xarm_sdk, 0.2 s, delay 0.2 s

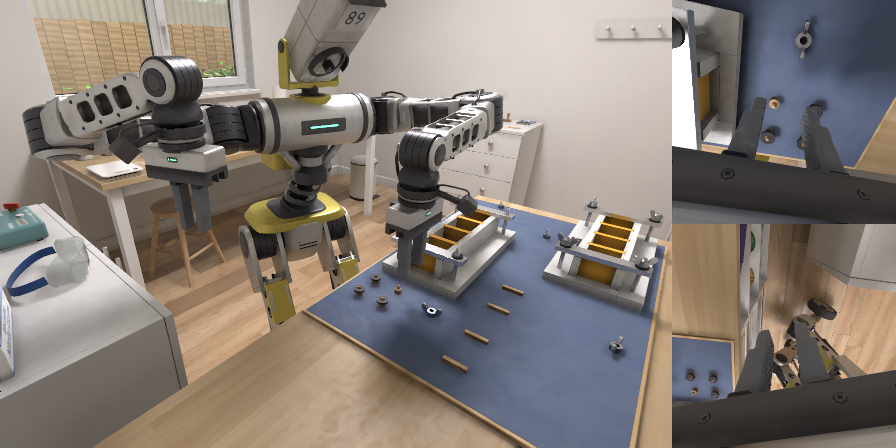R 330 -350 201, 0 0 -100, -78 -62 0, 22. L 456 -9 92, 0 1 -100, 29 -96 -1, 35. Base. Camera 904 -432 452, -78 46 -42, 50 86 1
right.set_servo_cartesian([330.0, -349.8, 201.2, -180.0, 0.0, -51.4])
right.set_gripper_position(168)
left.set_servo_cartesian([456.2, -8.7, 92.5, -179.6, 0.1, 16.9])
left.set_gripper_position(267)
base.move(0.0, 0.0, 0.0)

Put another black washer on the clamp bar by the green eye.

right.set_servo_cartesian([330.0, -349.9, 201.0, -179.9, 0.1, -51.4])
left.set_servo_cartesian([447.4, -59.8, 49.3, -179.8, 0.0, 16.8])
